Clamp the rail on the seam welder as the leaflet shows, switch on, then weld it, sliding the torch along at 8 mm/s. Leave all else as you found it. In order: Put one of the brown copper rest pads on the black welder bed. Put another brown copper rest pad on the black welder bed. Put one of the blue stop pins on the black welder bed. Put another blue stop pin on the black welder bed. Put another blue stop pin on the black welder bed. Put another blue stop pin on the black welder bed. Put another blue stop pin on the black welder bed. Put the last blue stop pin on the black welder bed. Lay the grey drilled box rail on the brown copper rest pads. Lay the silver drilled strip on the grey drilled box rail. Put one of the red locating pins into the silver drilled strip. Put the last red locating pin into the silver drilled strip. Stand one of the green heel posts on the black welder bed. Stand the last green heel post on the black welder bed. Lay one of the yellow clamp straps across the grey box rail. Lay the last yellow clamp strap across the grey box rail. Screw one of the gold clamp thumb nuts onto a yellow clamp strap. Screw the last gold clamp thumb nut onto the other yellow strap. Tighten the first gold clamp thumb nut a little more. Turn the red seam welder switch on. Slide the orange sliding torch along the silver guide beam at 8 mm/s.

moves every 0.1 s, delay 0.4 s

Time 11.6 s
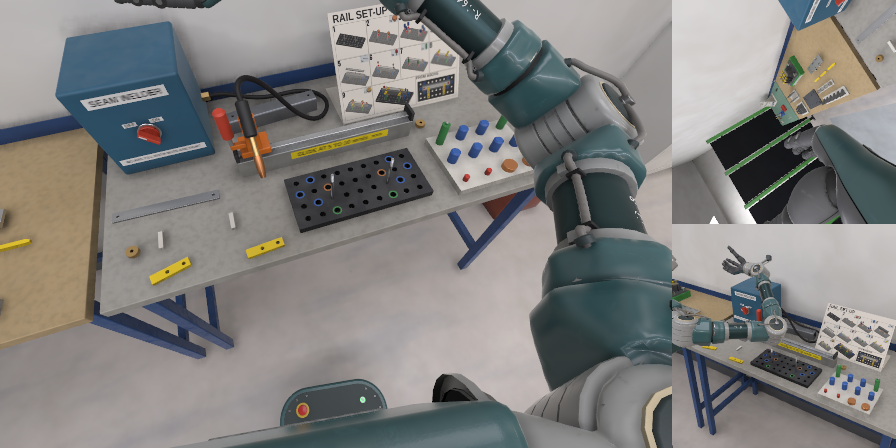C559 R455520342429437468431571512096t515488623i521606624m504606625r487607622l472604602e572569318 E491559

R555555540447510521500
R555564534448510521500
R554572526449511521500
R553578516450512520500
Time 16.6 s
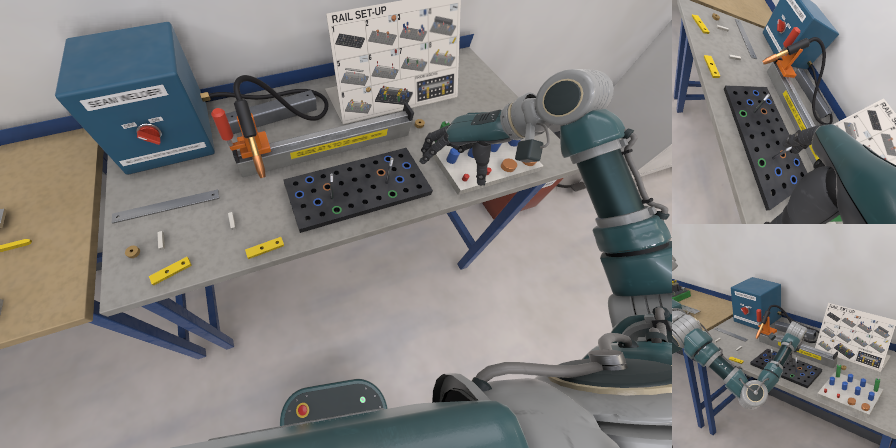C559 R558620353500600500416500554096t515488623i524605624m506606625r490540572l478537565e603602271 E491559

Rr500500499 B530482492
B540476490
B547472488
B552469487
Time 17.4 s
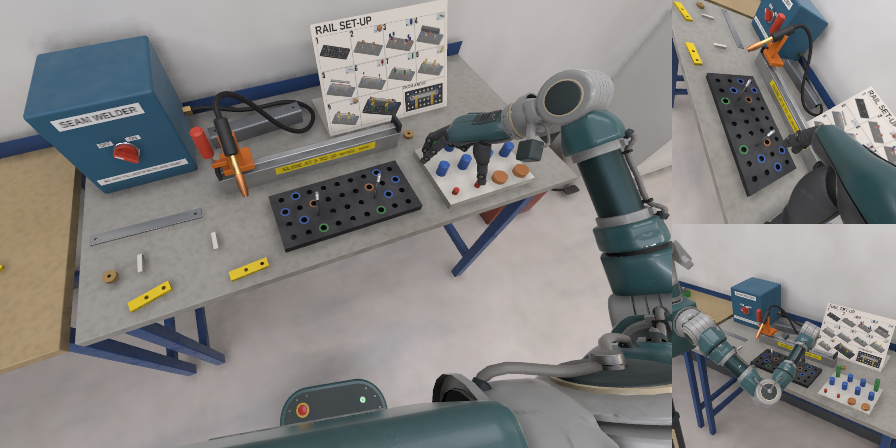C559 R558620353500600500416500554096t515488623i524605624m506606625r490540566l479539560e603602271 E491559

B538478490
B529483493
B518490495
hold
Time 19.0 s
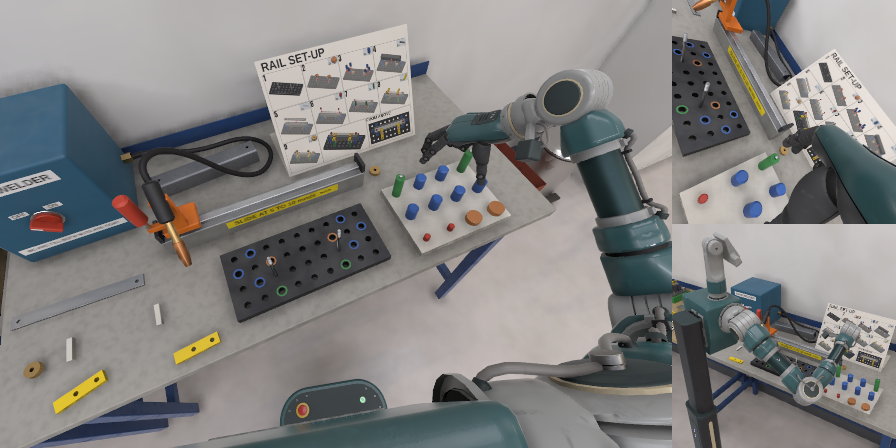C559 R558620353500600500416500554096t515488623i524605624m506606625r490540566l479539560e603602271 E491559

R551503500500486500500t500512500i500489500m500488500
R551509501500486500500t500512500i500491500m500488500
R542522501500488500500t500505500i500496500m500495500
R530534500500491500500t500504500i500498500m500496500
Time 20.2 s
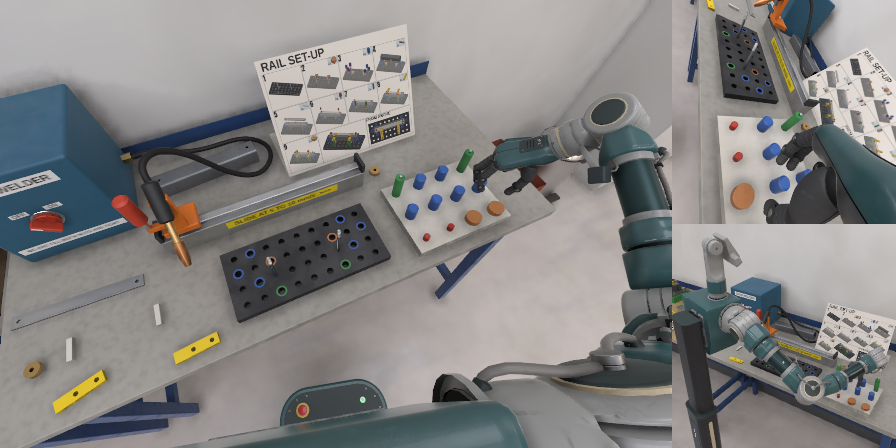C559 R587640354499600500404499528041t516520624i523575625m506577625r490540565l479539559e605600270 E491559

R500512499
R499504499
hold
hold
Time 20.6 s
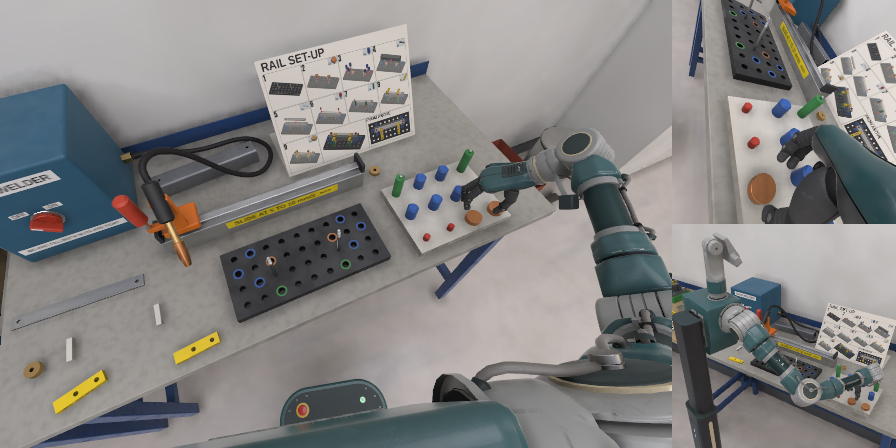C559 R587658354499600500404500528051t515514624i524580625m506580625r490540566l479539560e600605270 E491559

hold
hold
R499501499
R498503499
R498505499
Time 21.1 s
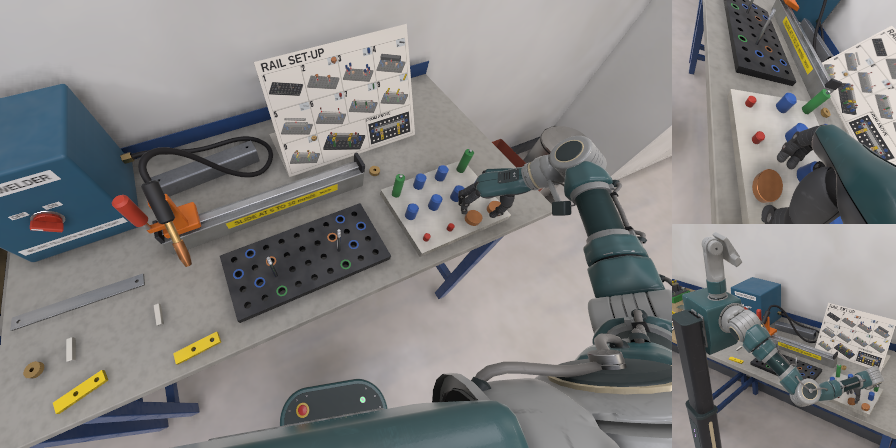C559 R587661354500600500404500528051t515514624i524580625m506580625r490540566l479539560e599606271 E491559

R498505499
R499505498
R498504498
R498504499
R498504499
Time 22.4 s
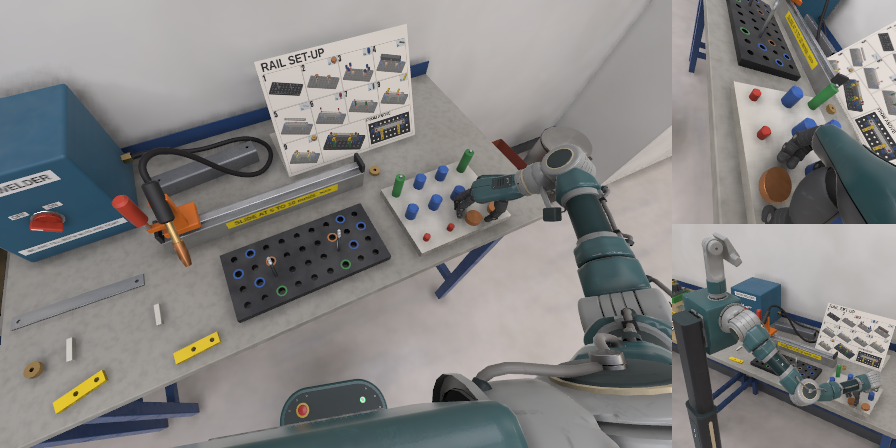C559 R587667354500600500404500528051t515514624i524580625m506580625r490540566l479539560e597608272 E491559

Rm501500500
hold
hold
hold
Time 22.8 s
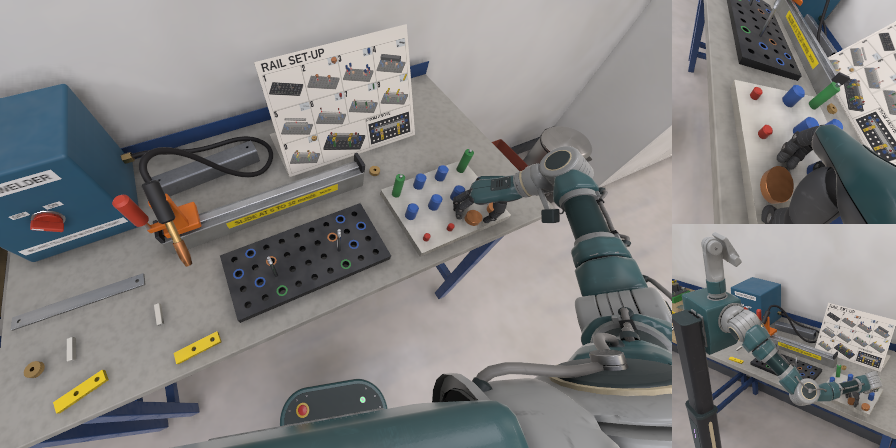C559 R587668355499600500404499528051t515514624i524579625m506580625r490540566l479539560e597608273 E491559

R499499499
Rt500504500i500497500m500497500
R500498498t500505500i500495500m500495500
R501497497t500505500i500495500
Rt500504500i500495500m500495500
Rt500504500i500495500m500495500
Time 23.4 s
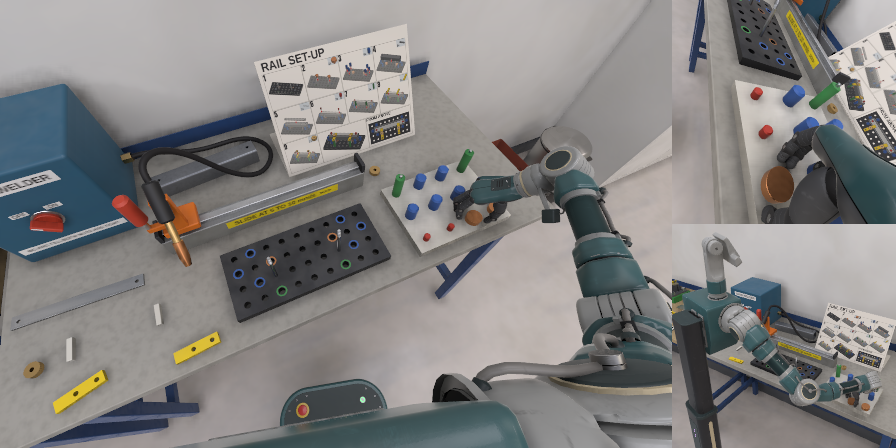C559 R587668354500600500404500528051t515514624i524580625m507579625r490540566l479539560e597608272 E491559

Rt500504500i500495500m500495500
Rt499504500i500495500m500501500
Rt500506499i500497499m499497499
Rt501519495i499491498m499491497r500500498l500500498
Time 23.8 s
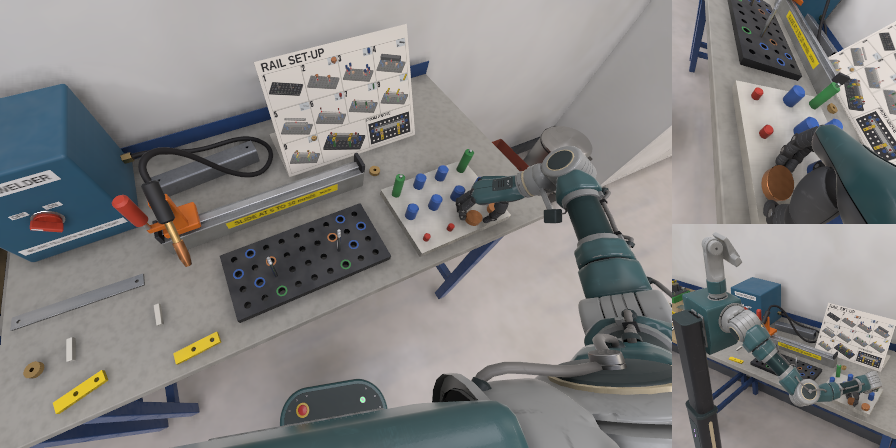C559 R587668354500600500404500528039t515519624i524573625m507573625r490540566l479539560e597608271 E491559

Rt503531490i498485496m499485495r500500497l501500497
Rt503532489i498484496m500485495r500500497
Rt503532489i498482495m500483494r500500497l501501497
Rr500500497
Rr500500497l500500498
Rt503533488r500500497l500500498
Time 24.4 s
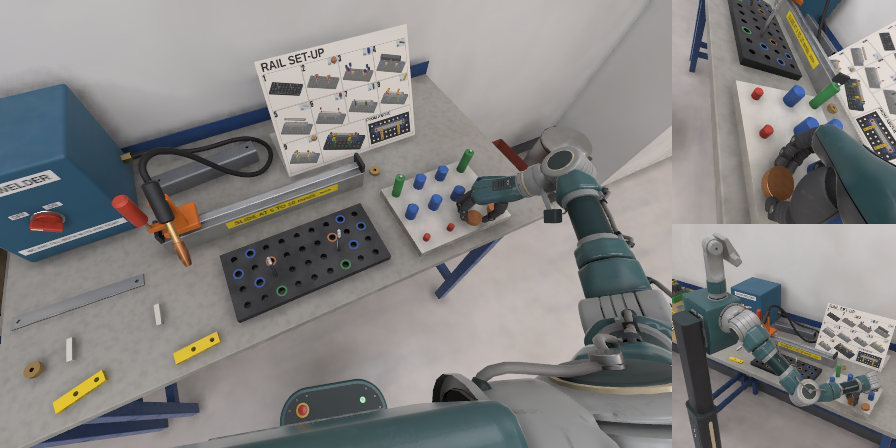C559 R587668354500600500404500528032t515523624i524570625m506571625r490540564l479539558e597608271 E491559

R499497498
R499490498r500501497l500501498
R499480499
R499469499
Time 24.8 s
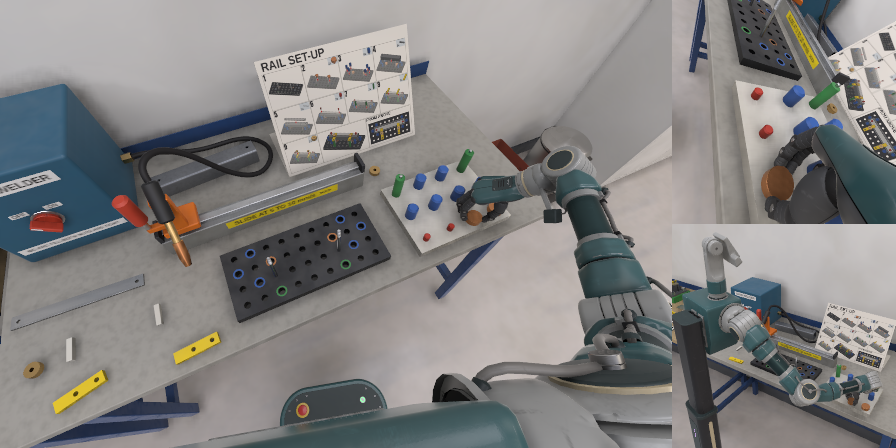C559 R587668354500600500404500528032t516523624i524570625m506570625r490540561l479540555e597608271 E491559

R493465498r500501499l500501499
R476468496500498500500
R458478493500495500500
R444488492500493500500r499502499l500500499
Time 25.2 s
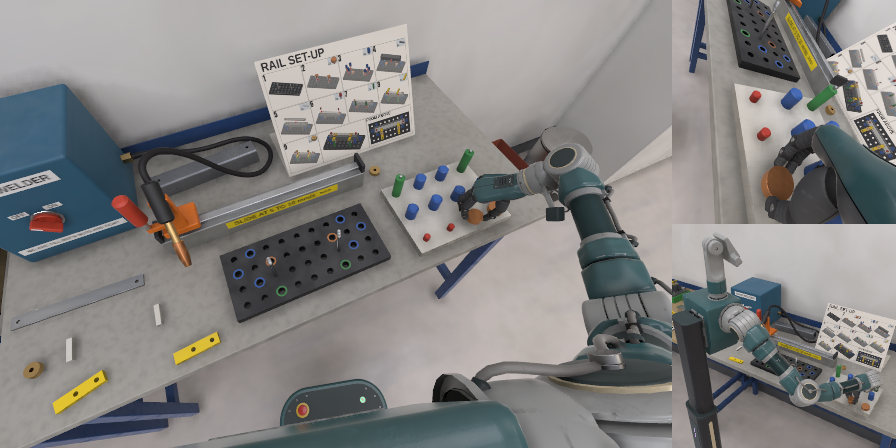C559 R587665354500600500404500528032t516523624i525570625m506570625r490541557l478541552e598607270 E491559

R439496491500493500500
R438499491500494500500
R439500491500494500500
R439499491500493500500
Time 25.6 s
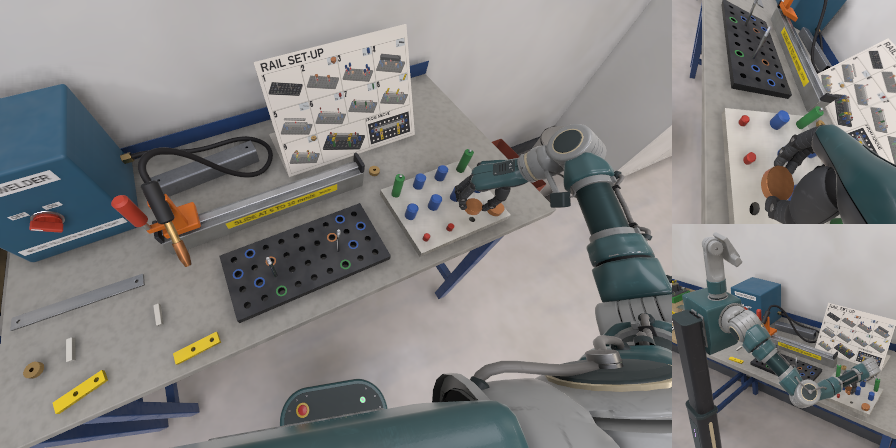C559 R579653353500600500403500526032t516523624i525570625m506570625r490542556l478542552e600606269 E491559

R438499491500493501500
R438499491500493501500
R439500491500493500500
R439500491500493500500
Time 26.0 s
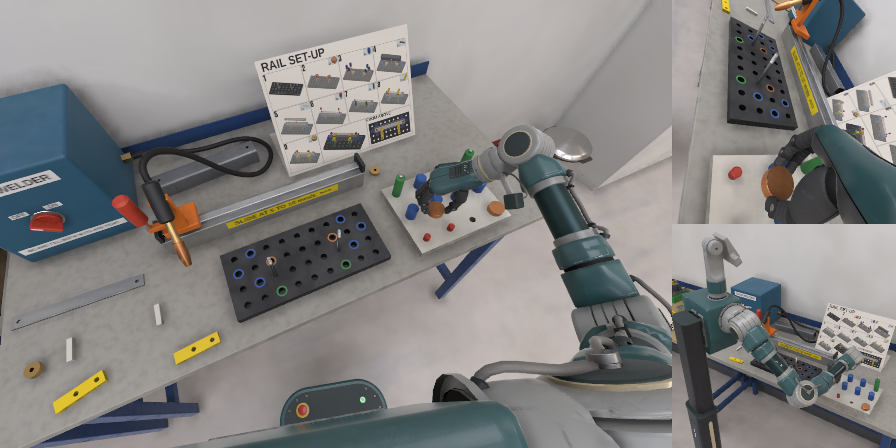C559 R555652350501600500401501517032t516523624i525570625m506570625r490543556l478542551e595611270 E491559

R439499491500494500500
R438499491500494500500
R441502491500494500500
R450511492500494501500
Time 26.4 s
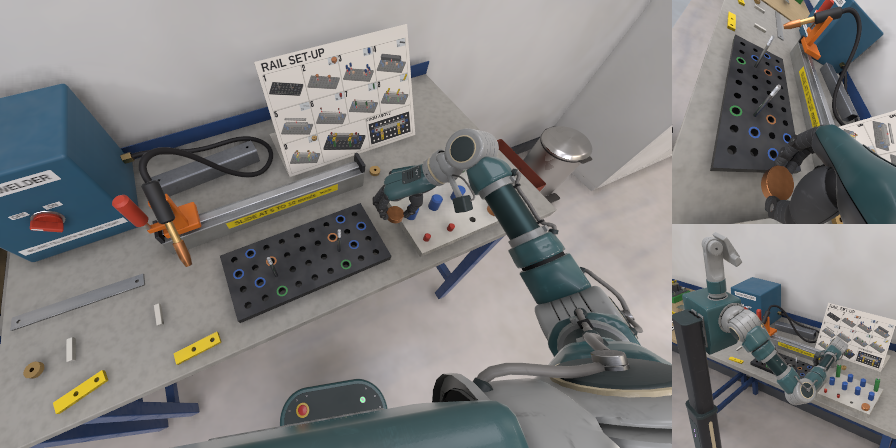C559 R531652346501600500400501507032t516523624i525570625m506570625r490543556l478542551e587616275 E491559

R462519493500495501500
R480524495
R493521498
R500513499
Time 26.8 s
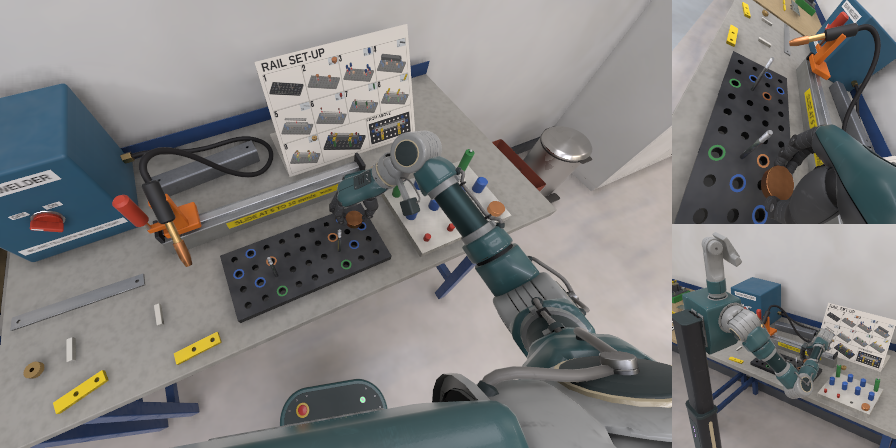C559 R507653343501600500400501498032t516523624i525570625m507570625r490543556l478542551e575620281 E491559

hold
hold
hold
R499499498
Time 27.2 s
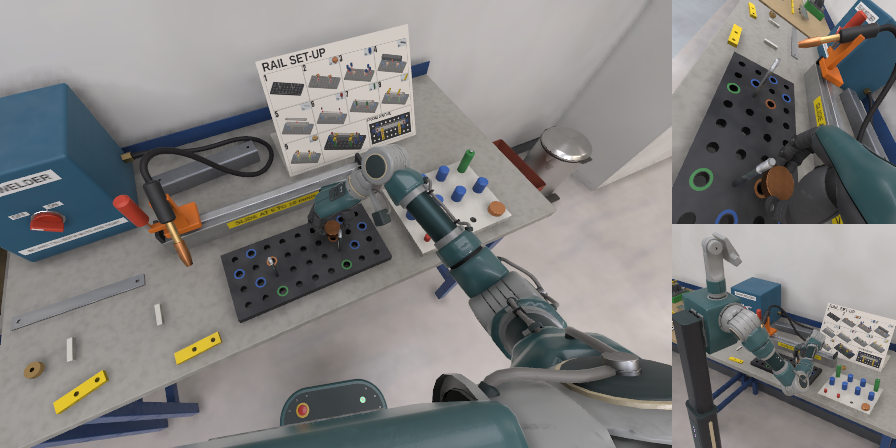C559 R498661342501600499400501494032t516523624i525570625m507570625r490543556l478542551e569623281 E491559

R499500497
R499502497
R499503497
R499504498
R500504499
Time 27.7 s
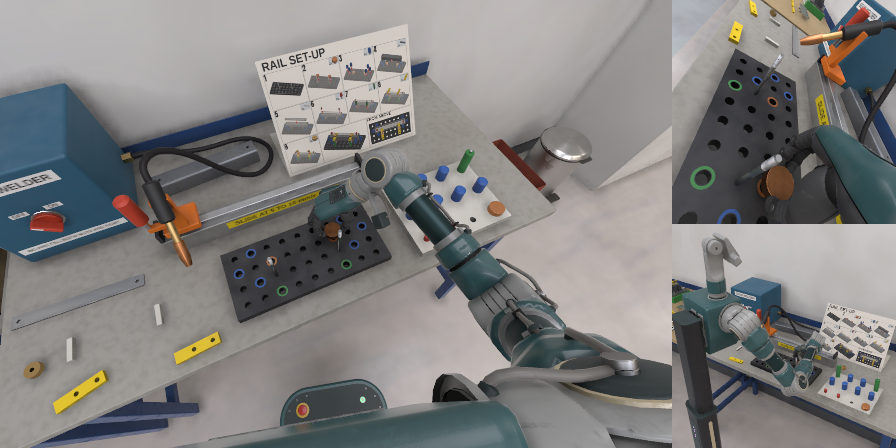C559 R497662341500600500400500494032t516523624i525570625m507570625r490543556l478542551e568623281 E491559

R499505499
R499504499
R499504499
R500504498
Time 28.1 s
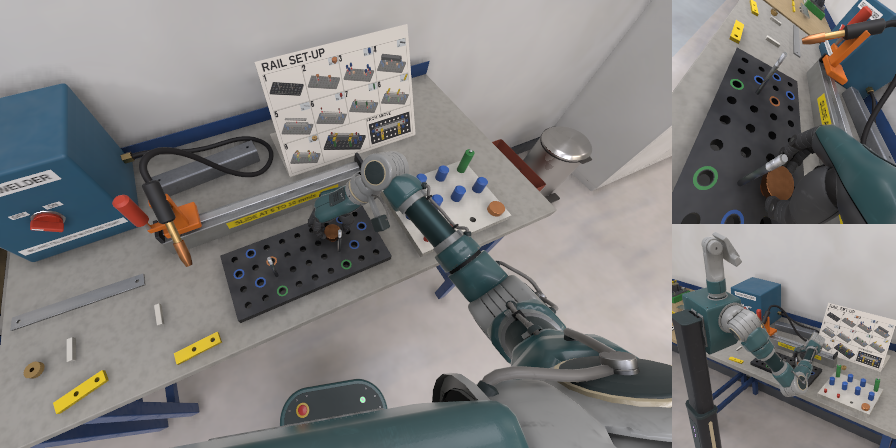C559 R497664341500600500400500494032t516523624i525570625m506570625r490543556l478542551e568624280 E491559

R499504499e497503497
R499505499
hold
hold
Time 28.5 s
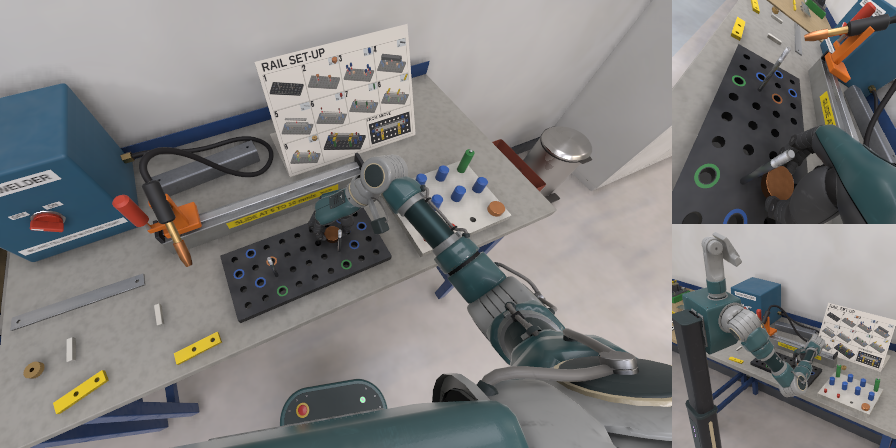C559 R497666341500600500400500494032t516523624i525570625m506570625r490543556l478542551e568624280 E491559

hold
Rt503524493i497487497m500489497
Rt501507499i499496499m500497499
Rt500499500i500501500m500501500
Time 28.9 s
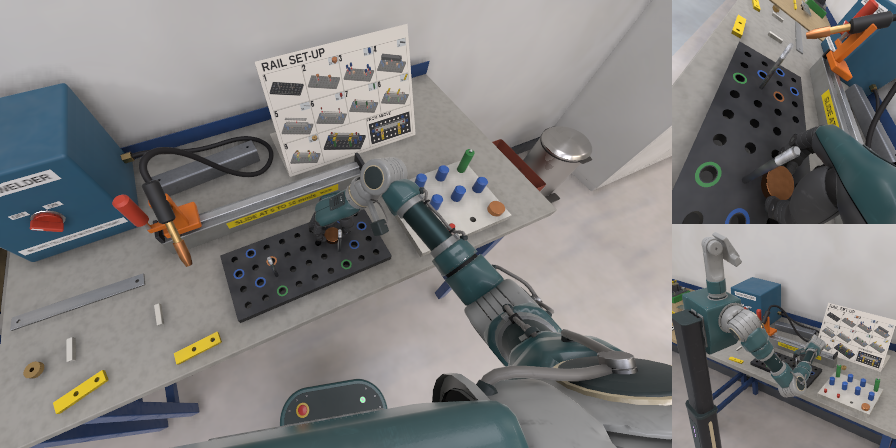C559 R497668341500600500400500494032t516523624i525570625m506570625r490543556l478542551e567625279 E491559

R500498499t500499500i501501500m500501500
R500492498t500499500i500502500m500502500
R500483499t500499500i500502500m500502500
R502470500t500494500i500506500m500506500r500499502l500499501
R507462501501501500500t500492500i500507500m500507500r500498504l501499504
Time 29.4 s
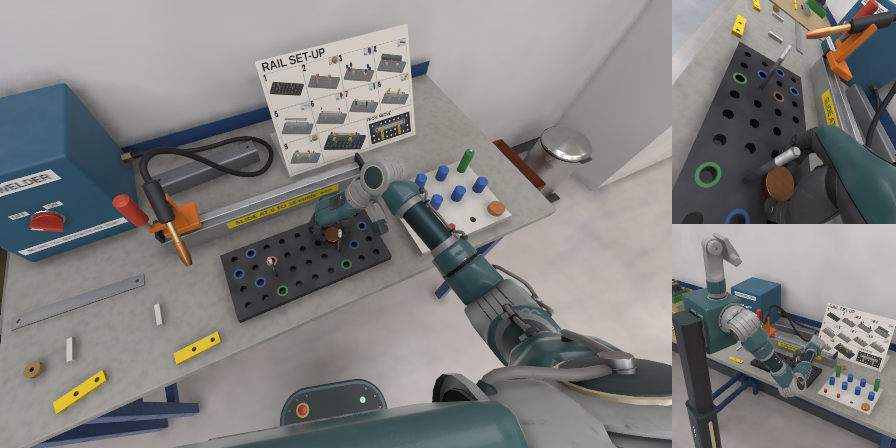C559 R497668341500600500400500494035t516521624i524571625m507571625r490543556l478542551e567625279 E491559

R525468504501503500500t500494500r501497505l501499503
R544482507500504500500t500498500r500499506l501499505
R557494509499505500500i499501500
R558498510499506500500r500500504l500500503
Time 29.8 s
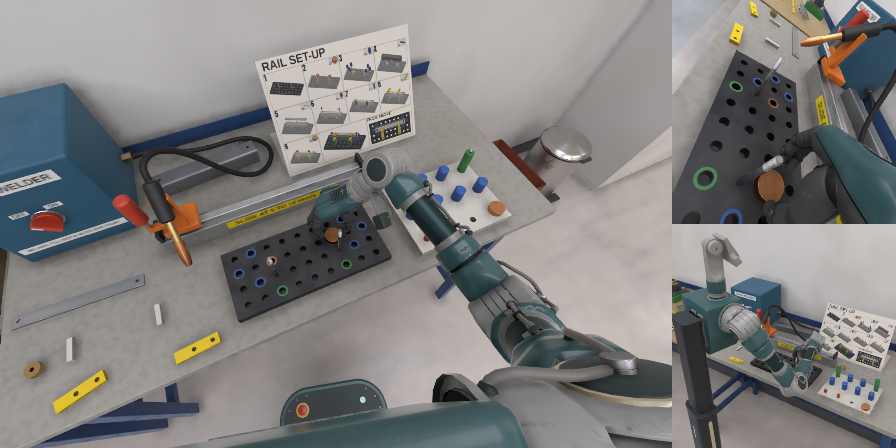C559 R498659341500600500400500494044t516517625i525576626m507576625r490542557l478541551e568624280 E491559

R558500510500506499500l500500502
R557499510500505499500r500500502
R558499510500505500500r500500501l500500501e522489490
R558499510500506500500
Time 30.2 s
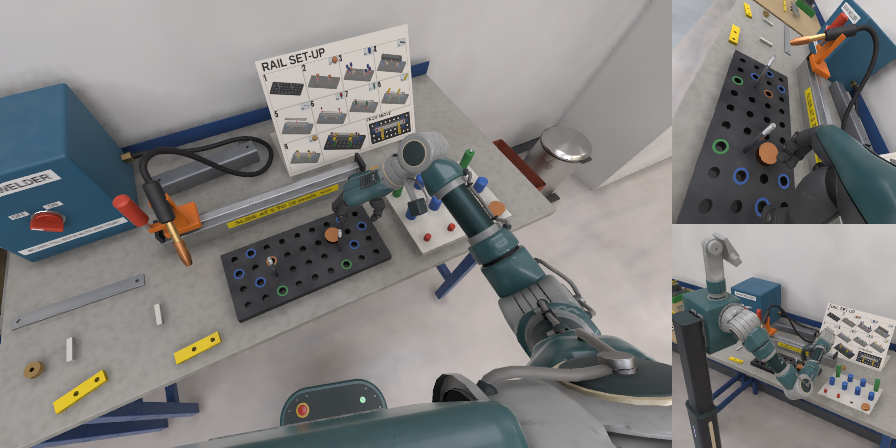C559 R516653344500600500400500500051t515514624i524580625m507580625r490541563l479540557e578619279 E491559

R558499509500506499500
R558499509500505499500l501499501
R558499510500505500500
R558499510500506500500
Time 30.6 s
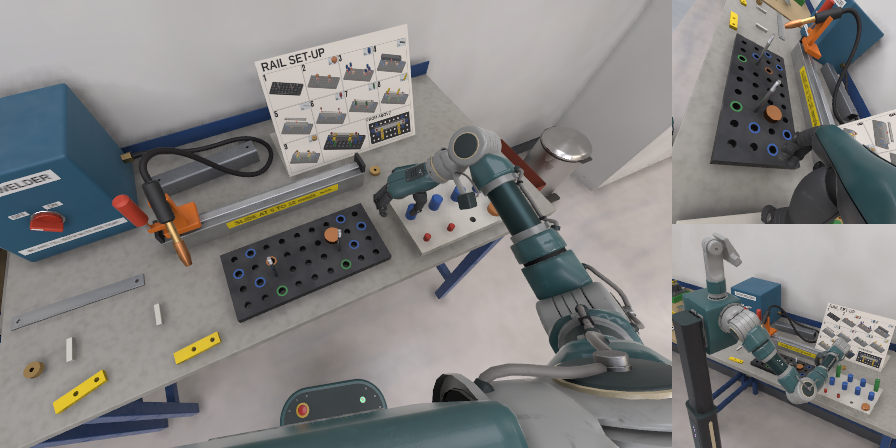C559 R539653349500600500400500508051t515514625i524580625m507580625r490540566l478540559e588615275 E491559

R557498510500506499500
R557498509500505499500
R558498510501505499500
R557500510501506499500
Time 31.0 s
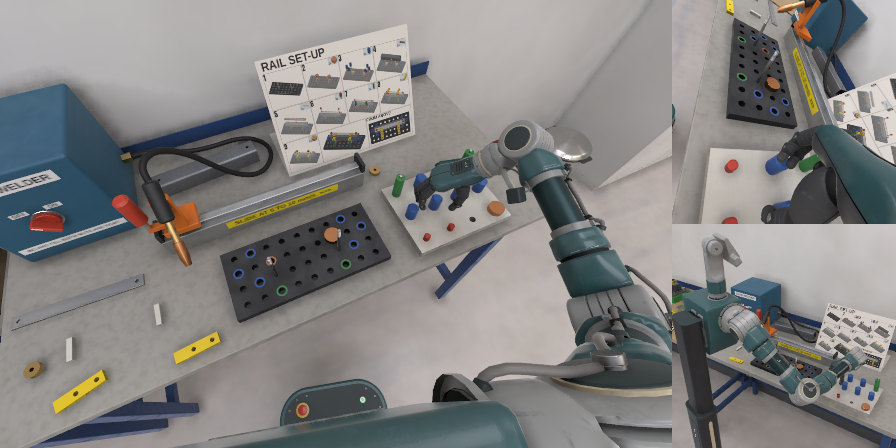C559 R562653353500600500401500515051t515514625i524580625m507580625r490540566l479539560e595610273 E491559

R555504509500506499500
R550509507500505500500
R532522504
R514532501500501499500
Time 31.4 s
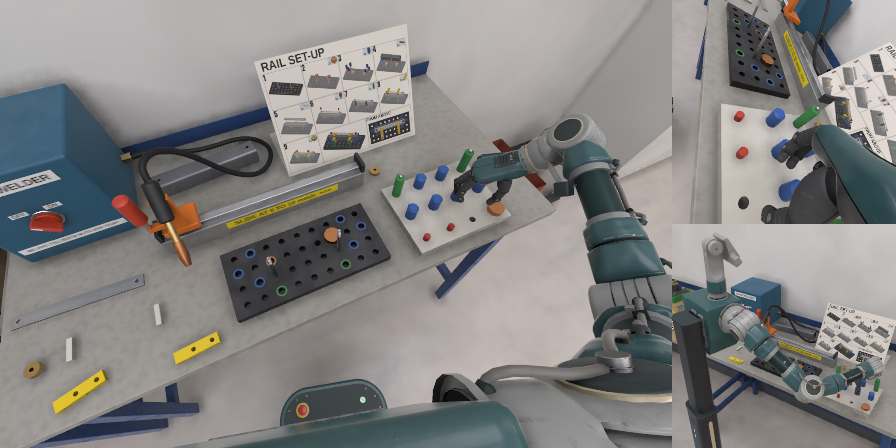C559 R586653358500600500403500523051t515514625i524580625m507580625r490540566l479539560e599604275 E491559

R501533499
R499523499
R498512498
hold
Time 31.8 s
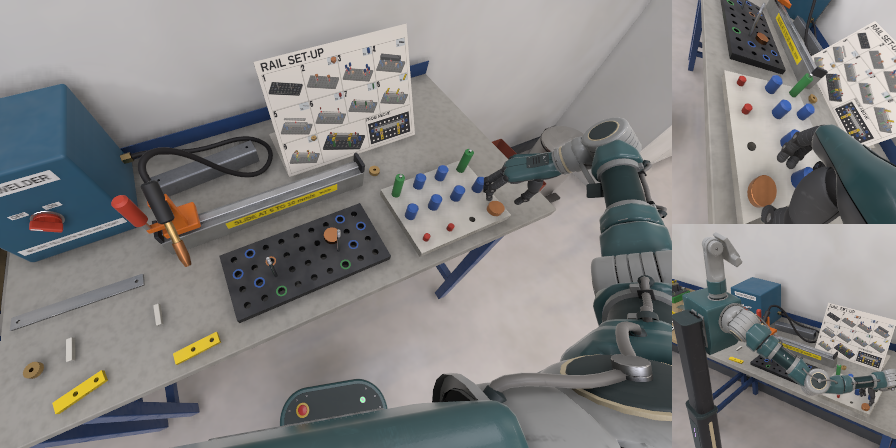C559 R602659361499600500404499528051t515514625i524580625m507580625r490540566l479539560e599599282 E491559

hold
hold
hold
hold
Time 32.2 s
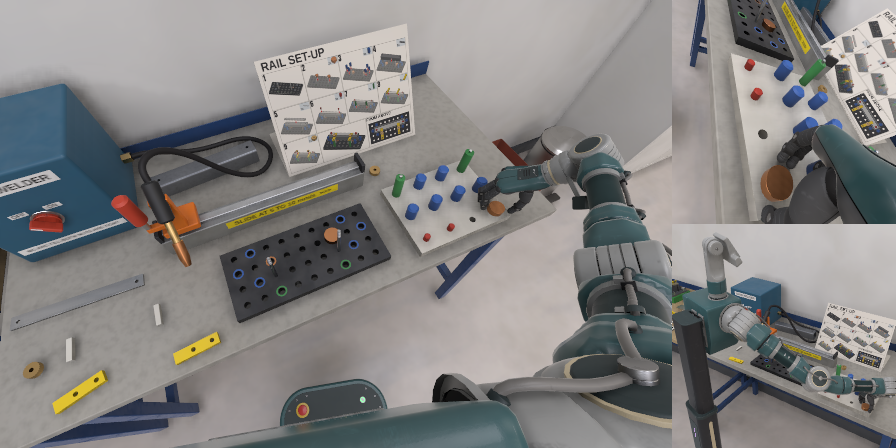C559 R603668361500600500404500528051t515514625i524580625m507580625r490540566l479539560e595600286 E491559

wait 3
R497499498t500505500i500495500m500495500
hold
Rt499505500i500495500m500495500
Rt499504500i500495500m500495500
Rt500504500i500495500m500495500
Rt500504500i500495500m500495500
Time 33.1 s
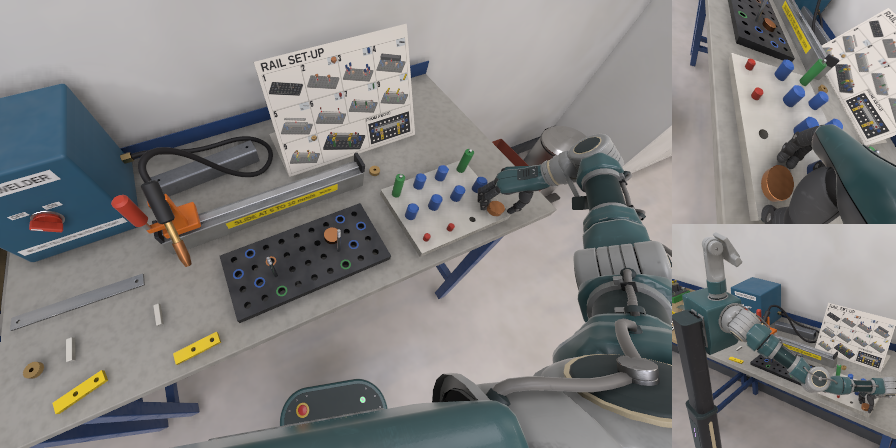C559 R603668361500600500404500528049t516515625i524579625m507579625r490540566l479539560e595600285 E491559

Rt500500499i500497500m499500500
Rt501513497i499494498m500494498r500500499l500500499
Rt502526493i499488497m500489496r500500497l500500497
Rt503534488i498484495m500484494l501500497
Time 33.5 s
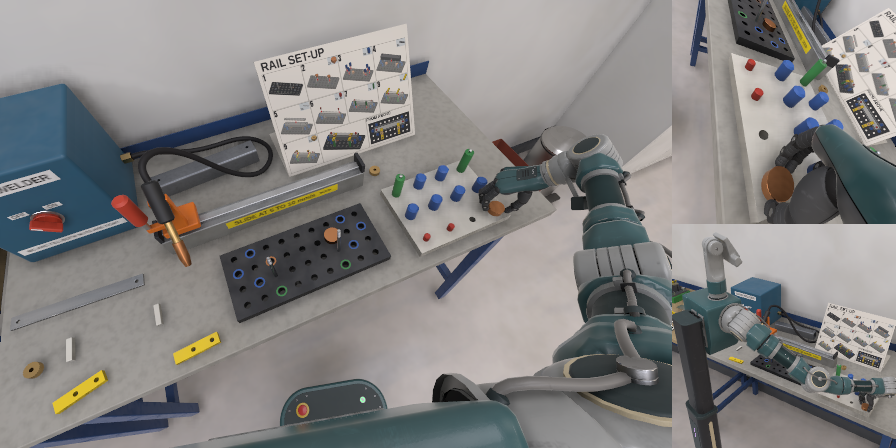C559 R603668361500600500404500528036t515520625i524571626m507571625r490540566l479539560e595600285 E491559

Rt503533489r500500497
Rt503533489i498483495m499484494r500500497l501501497
hold
Rr500500497l500500498
R498497498r500500497l500500498
